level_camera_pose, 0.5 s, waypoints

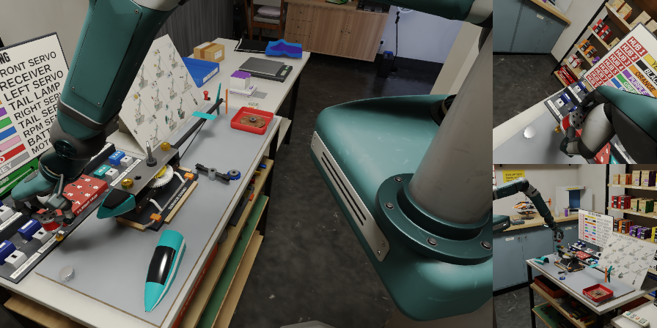R -360 466 377, -1 100 0, -99 -1 12, 14, tips 17 26 107, 18 66 108, 6 44 65. Base. Camera 604, 3 63 78, 100 -5 0
R410616344499600500401499512014t500500500i500500500m500500500 B500500500

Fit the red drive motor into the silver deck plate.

R426601365500600500404500527000t500507496i501490496m500501498
